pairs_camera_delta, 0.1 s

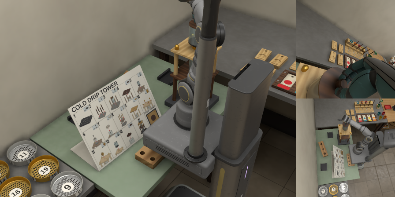R 220 -340 1626, -7 78 62, 93 -17 32, 14, tips 13 25 104, 20 52 105, 5 52 105. Base. Camera 1237, -1 -77 -63

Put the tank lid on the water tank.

position x=+0 y=+0 z=+0 grip=+2 thumb thumb_x=+0 thumb_y=-2 thumb_z=+0 index index_x=+0 index_y=+1 index_z=+0 middle middle_x=+0 middle_y=+1 middle_z=+0 | base forward=+0 left=+0 turn_left=+0.0
